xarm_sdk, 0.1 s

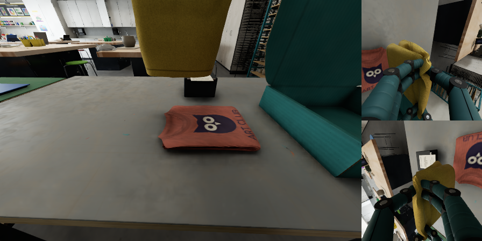R 480 -65 297, 70 3 -71, -71 6 -70, 2, tips 0 -16 146, 12 4 146, -12 3 147. L 481 68 300, 71 -4 -71, 71 2 71, 0, tips 0 13 146, 12 -4 147, -12 -3 147. Base. Head 0 35. Camera 193 0 197, 82 0 -57, 0 -100 0
right.set_servo_cartesian([480.3, -65.2, 297.1, -135.6, 3.5, -91.1])
right.set_gripper_position(16)
right.move_thumb(0.0, -15.6, 145.8)
right.move_index(11.5, 4.4, 146.3)
right.move_middle(-11.5, 3.4, 146.9)
left.set_servo_cartesian([481.2, 68.1, 299.9, 135.0, 2.2, 89.0])
left.set_gripper_position(1)
left.move_thumb(0.0, 13.4, 146.1)
left.move_index(11.5, -4.4, 146.6)
left.move_middle(-11.5, -3.3, 147.2)
base.move(0.0, 0.0, 0.0)
head.move(0.0, 35.0)

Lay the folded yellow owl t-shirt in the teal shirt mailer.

right.set_servo_cartesian([480.2, -65.5, 297.2, -135.5, 3.6, -91.1])
right.set_gripper_position(0)
right.move_thumb(0.0, 14.8, 129.2)
right.move_index(11.5, -17.4, 134.3)
right.move_middle(-11.5, -19.7, 133.7)
left.set_servo_cartesian([481.1, 67.9, 300.1, 135.0, 2.2, 89.0])
left.set_gripper_position(0)
left.move_thumb(0.0, -16.9, 128.6)
left.move_index(11.5, 17.6, 134.4)
left.move_middle(-11.5, 20.6, 133.7)
base.move(-6.1, -35.7, 0.1)
